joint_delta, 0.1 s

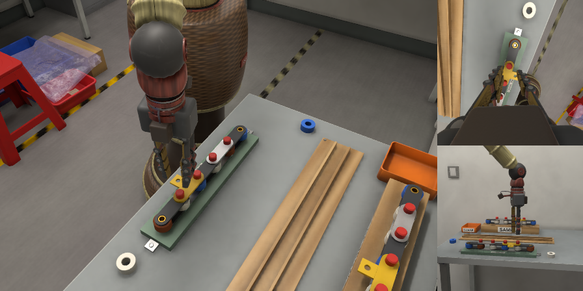R joints 69 31 25 78 0 46 13, 264 -611 911, 0 0 -100, -99 -13 0, 34. Torso joints 235. Base. Camera 531 -1027 1481, -27 64 -72, 93 37 -1

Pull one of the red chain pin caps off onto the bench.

R500514505493499484600500 B500500500
